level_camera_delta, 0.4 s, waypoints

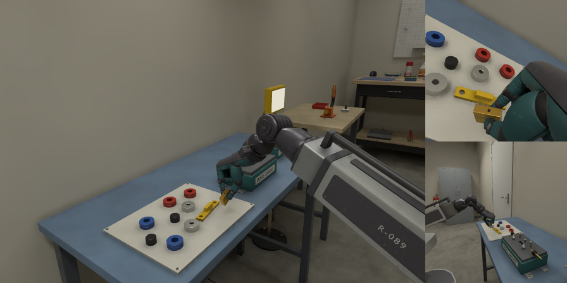R 29 376 700, -12 99 -12, -71 0 71, 0, tips 14 38 121, 16 58 121, 7 32 75, -8 28 67, -17 30 58. Base. Camera 1255, -1 31 95, 100 2 0

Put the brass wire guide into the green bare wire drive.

R510495520525500474500t507535481i507466482m500500496r500500496l500501498 B499500500
